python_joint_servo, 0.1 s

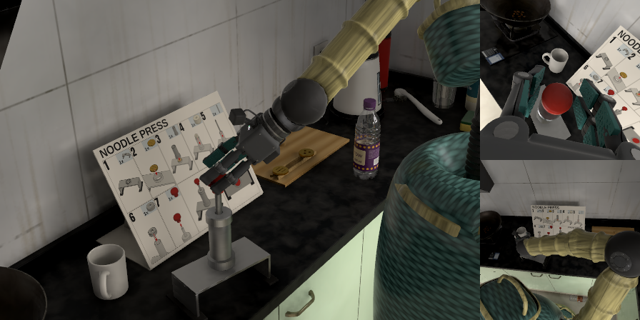R joints 152 11 70 130 78 32 89, 461 261 1098, 48 58 -66, 78 -63 1, 56. Torso joints 499. Base. Camera -529 912 1770, 71 -51 -48, -60 -80 -3
arm.servo_j([2.647, 0.189, 1.213, 2.262, 1.359, 0.551, 1.552])
arm.gripper.move(0.056)
torso.move(0.499)
base.move(0.000, 0.000, 0.000)

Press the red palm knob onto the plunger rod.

arm.servo_j([2.653, 0.197, 1.215, 2.266, 1.373, 0.550, 1.541])
arm.gripper.move(0.060)
